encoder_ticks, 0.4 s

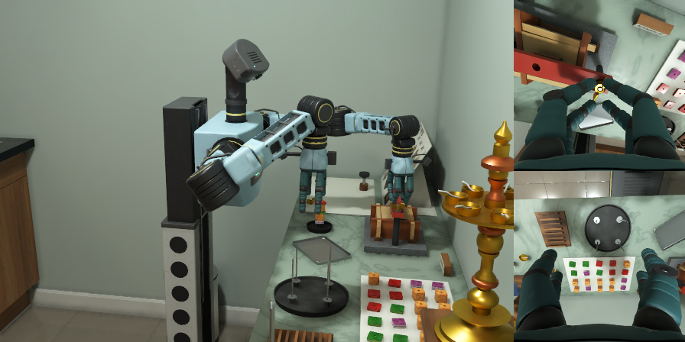R joints 134 84 -99 125 -65 115 137, 319 -329 294, 0 0 -100, 0 100 0, 112, tips 19 -66 131, 19 66 131, -19 66 131, -19 -66 131. L joints 94 14 -84 67 -89 98 -20, 548 51 183, 0 0 -100, 28 -96 0, 8, tips 18 12 131, 19 -12 131, -19 -12 131, -19 12 131. Torso joints 651. Base. Camera 441 -1689 776, -18 94 -29, 98 19 0
3573,3007,924,3475,1314,3359,3603,112,19,-66,131,19,66,131,-19,66,131,-19,-66,131,3119,2211,1091,2811,1036,3159,1816,8,18,12,131,19,-12,131,-19,-12,131,-19,12,131,651,0,0,2048

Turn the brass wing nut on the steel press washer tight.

3573,3006,924,3475,1314,3359,3603,112,19,-66,131,19,66,131,-19,66,131,-19,-66,131,3116,2213,1087,2817,1036,3155,2445,8,18,13,131,19,-11,131,-19,-12,131,-19,12,131,651,0,0,2048
